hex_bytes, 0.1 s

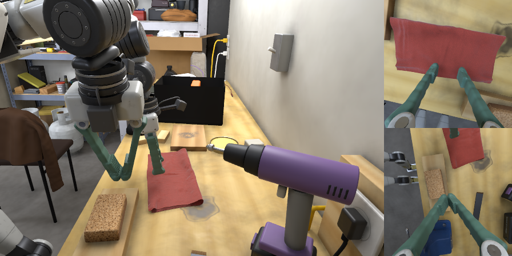R -120 240 364, 0 98 21, 100 -1 9, 0. L -90 366 596, 14 99 2, 16 0 -99, 46. Camera 1309, 1 39 92, 100 -2 0

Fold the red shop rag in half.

800800800800800800FFF7FF803861800800800A0F
